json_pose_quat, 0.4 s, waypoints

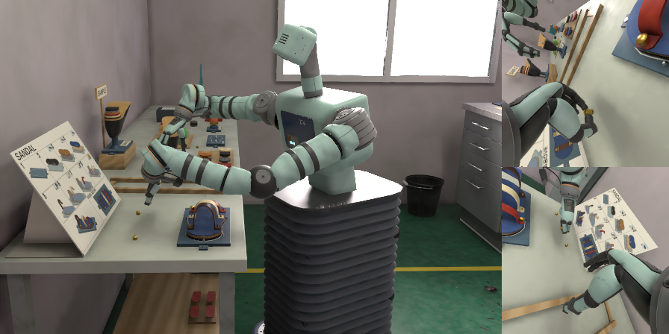R 469 -233 152, 0 0 -100, 95 30 0, 71, tips 13 -3 104, 18 81 105, 3 81 106. L 615 -57 48, 31 -14 -94, 43 90 1, 3, tips 15 -27 90, 15 -49 91, 5 -36 57. Base. Camera 1001 1307 548, -45 -85 -27, -88 47 1
{"right": {"position": [0.469, -0.233, 0.152], "rotation": [0.001, -0.592, -0.806, -0.002], "gripper": 0.071, "thumb": [0.013, -0.003, 0.104], "index": [0.018, 0.081, 0.105], "middle": [0.003, 0.081, 0.106]}, "left": {"position": [0.615, -0.057, 0.048], "rotation": [0.169, 0.216, 0.961, -0.035], "gripper": 0.003, "thumb": [0.015, -0.027, 0.090], "index": [0.015, -0.049, 0.091], "middle": [0.005, -0.036, 0.057]}, "base": [0.000, 0.000, 0.000]}

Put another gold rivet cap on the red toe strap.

{"left": {"position": [0.587, -0.044, 0.097], "rotation": [0.168, 0.220, 0.960, -0.035], "gripper": 0.000, "thumb": [0.015, -0.029, 0.090], "index": [0.016, -0.047, 0.090]}}
